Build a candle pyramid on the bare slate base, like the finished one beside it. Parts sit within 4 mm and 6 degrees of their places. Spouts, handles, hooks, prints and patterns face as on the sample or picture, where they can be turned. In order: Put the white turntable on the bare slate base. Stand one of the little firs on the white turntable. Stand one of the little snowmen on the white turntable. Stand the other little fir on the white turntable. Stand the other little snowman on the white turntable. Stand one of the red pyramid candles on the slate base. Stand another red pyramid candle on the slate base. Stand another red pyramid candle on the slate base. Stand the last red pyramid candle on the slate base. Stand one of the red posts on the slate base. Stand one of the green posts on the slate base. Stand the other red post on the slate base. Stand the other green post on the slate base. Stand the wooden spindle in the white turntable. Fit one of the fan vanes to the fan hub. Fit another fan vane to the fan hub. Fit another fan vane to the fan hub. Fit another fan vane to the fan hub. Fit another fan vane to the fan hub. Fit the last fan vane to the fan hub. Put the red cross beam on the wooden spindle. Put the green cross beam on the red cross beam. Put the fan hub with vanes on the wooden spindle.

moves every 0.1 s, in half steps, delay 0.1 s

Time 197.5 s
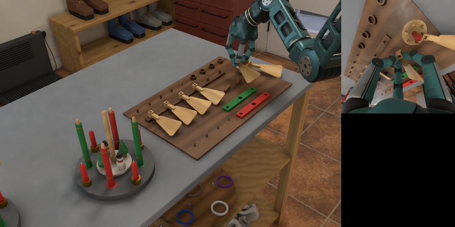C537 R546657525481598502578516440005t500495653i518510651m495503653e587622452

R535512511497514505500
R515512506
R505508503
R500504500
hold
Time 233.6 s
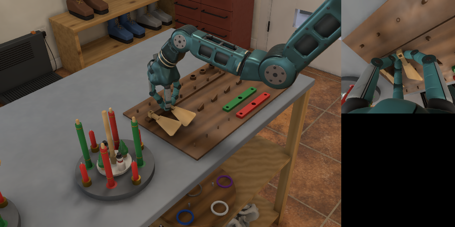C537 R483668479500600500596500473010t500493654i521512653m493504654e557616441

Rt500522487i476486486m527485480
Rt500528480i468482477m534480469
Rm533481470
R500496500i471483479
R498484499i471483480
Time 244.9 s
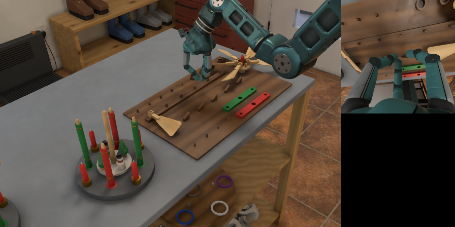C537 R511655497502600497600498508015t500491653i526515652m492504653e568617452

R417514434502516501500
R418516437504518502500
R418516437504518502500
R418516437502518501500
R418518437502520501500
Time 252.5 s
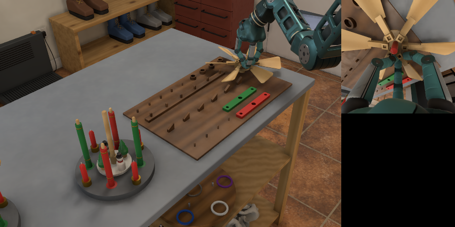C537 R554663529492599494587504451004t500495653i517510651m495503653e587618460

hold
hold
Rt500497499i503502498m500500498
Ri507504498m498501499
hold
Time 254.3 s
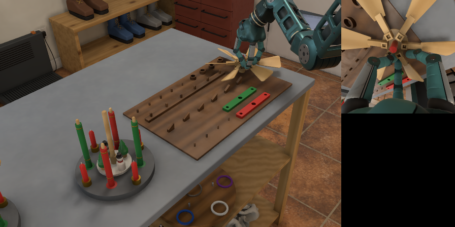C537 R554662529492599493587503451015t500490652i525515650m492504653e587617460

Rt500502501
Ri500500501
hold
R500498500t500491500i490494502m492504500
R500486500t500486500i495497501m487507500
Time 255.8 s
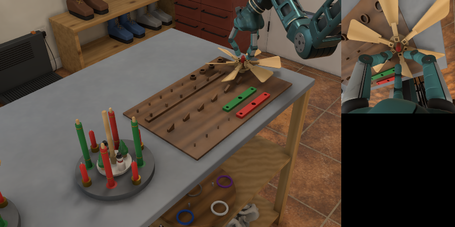C537 R554654533496600497597503475032t500476653i520512653m479512652e585613468

R496506516505468496500
R497504510504480497500
hold
R500500500
hold
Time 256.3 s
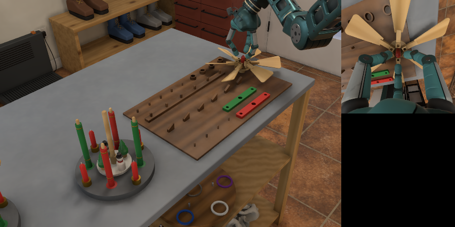C537 R552655536500600500600500499032t500476653i520512653m479512652e584609472

hold
R499506502
R499510502500498500500
R499512502
R500510500
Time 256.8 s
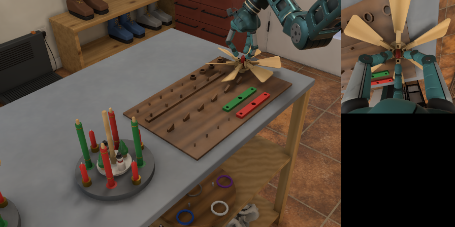C537 R552656537500600500600500499032t500476653i520512653m479512652e584609473

R500510500
R501512498
R501512498
R500514500498500499500
R500514500
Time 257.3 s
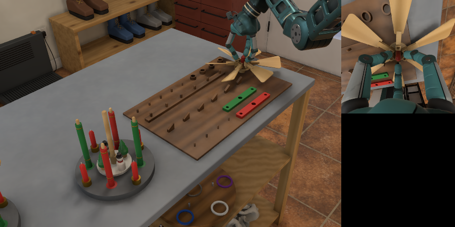C537 R552659536500600500600500499032t500476653i520512653m479512652e584609472

R498518499
R498522499
R500522500498500499500
R501526498m499500502
R502530496i501501500
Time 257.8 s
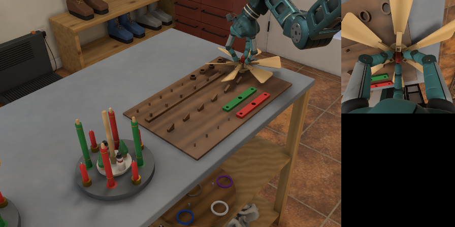C537 R552661536500600500600500499031t500476653i520512652m479512652e584608473

R502532496
R501528498
R500514500498500499500
R500500500500498500500
R499490502501492498500
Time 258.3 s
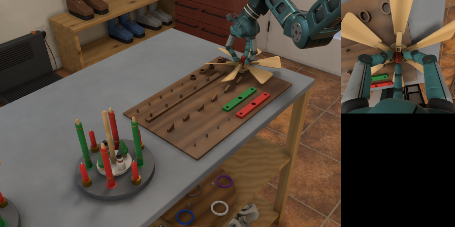C537 R552661536500600500600500499031t500476652i521512652m479512652e584608473

R500480500501484498500m499501501
R501478498502480501500
R501484498502480501500m500500499
R500488500500480500500
R499490502498480499500
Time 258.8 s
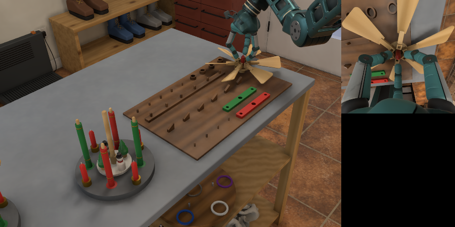C537 R552658536500600500599500511033t500476653i521512652m478513654e584607474

R499492502498480499500
R500490500500480500500
R501488498500480500500
R500490500500480500500
R499494502500488500500
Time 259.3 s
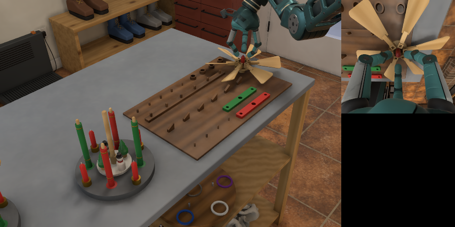C537 R552654537500600500595500531033t500476653i521512652m479512652e583604478

R498498499
hold
hold
hold
R501494489t500499500
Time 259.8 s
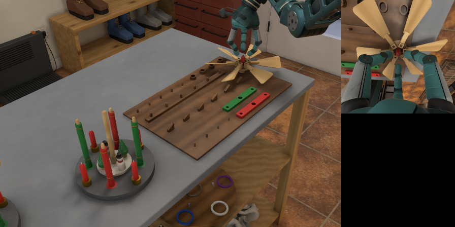C537 R552654537500600500593500536033t500476653i521512652m479512652e582603479

R499488477500502500500
R498494452500504500500
R497504428500508500500
R496514410500508500500
R497518403500508500500
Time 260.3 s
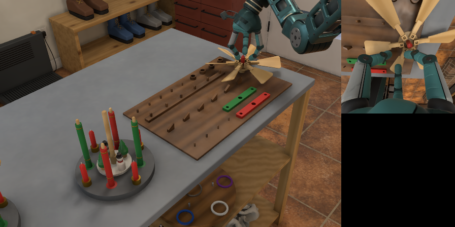C537 R552653524500600501595500533033t500475653i521512652m479512652e583611470

R497522403498508499500
R496526405497506501500
R495528407499504502500
R495532407500504500500
R497536415
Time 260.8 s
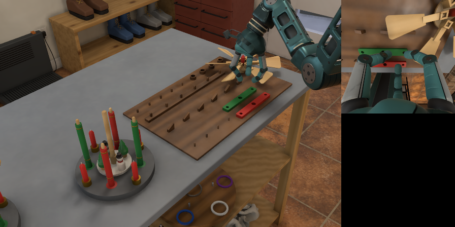C537 R550659499500600501596500527033t500475653i521512652m479512652e586623447

R497540428
R497538453
R498532478
R501518494
R500506500
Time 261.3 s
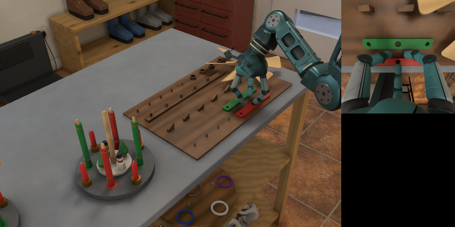C537 R550669485500600500596500527033t500475653i521512652m478512652e591628431

hold
hold
hold
Rt500510502i493496501m490506500
hold
Rt500512500i493496501m490506500
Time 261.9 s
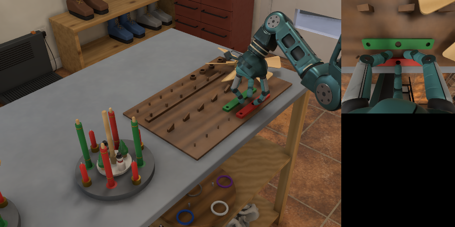C537 R549669485500600500596500527031t500479654i519511653m474515653e591628430

Rt500510498i492496500m489506500
Ri492495499m490506500
Rm493504500
hold
hold
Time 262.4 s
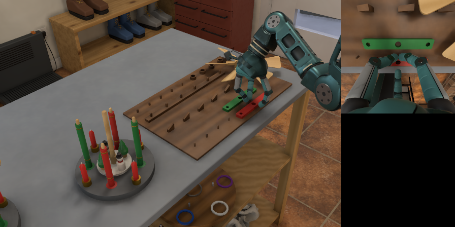C537 R550669485500600500596500527026t500491653i509505653m461522653e591628430

hold
R500510500t500504500i496498500m504497500
R500518500
R501518498m504497500
R501512498t500503499m505497500
R502510496m505497500
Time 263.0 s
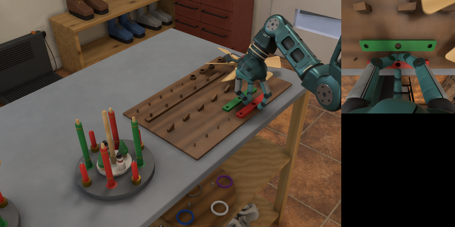C537 R549671485500600500596500527022t500493654i507504654m463521653e591628430

R505510496m505497500
Rm505497500
Rm505497500
Ri497498498m501499499
Rt500508495i490494494m507496497
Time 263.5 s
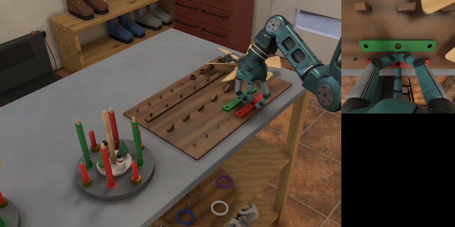C537 R550671485499600501596500527017t500493654i507504654m470517653e591628429

Rt500514492i484490489m514492494
Rt500517491i479488486m518490493
Rt500516491
R502504492m517490494
R497494489496498498500
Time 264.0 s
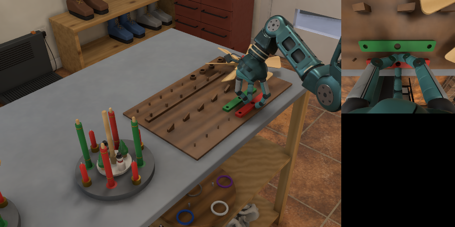C537 R550672485499600501596500527014t500494653i506503653m472516651e591628429

R487480486498494499500
R461464475500484500500
R436456457500476500500
R422454450500472500500
R417454447500472500500
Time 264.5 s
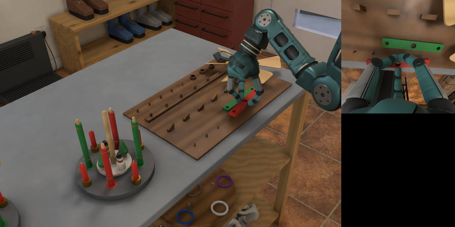C537 R542665479500600500593500537013t500494653i506503653m472516652e589628430

R415454446497472501500
R415454446497472501500
R416454445499474502500
R416454445499476502500
R415454446499478502500
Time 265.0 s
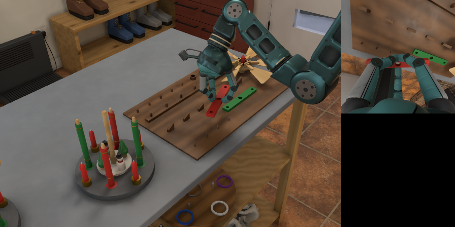C537 R519653465500600500580499559013t500494653i506503653m472516652e577625435

R415454446499478502500
R418456445498480499500
R418456445498482499500
R415456446499484502500
R415456446499484502500
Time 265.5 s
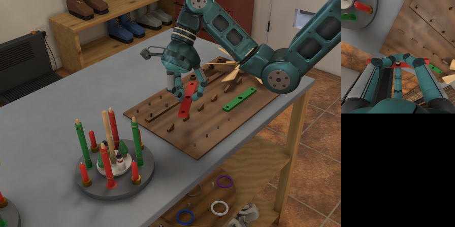C537 R494639449501600500566499575013t500494653i506503653m472516652e558618438

R416456445499486502500
R415456446499488502500
R413458445499488502500
R416460445500488500500
R414460444499490502500
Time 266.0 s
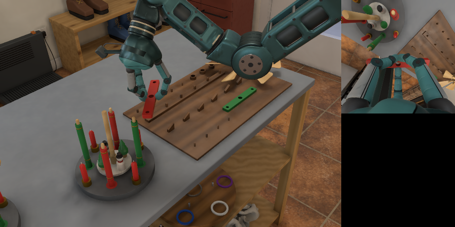C537 R473629435501600500557500582013t500494653i506503653m472516652e538605435

R414464444501492503500
R415472446501492503500
R422480450499494502500
R443498463499496502500
R466514480
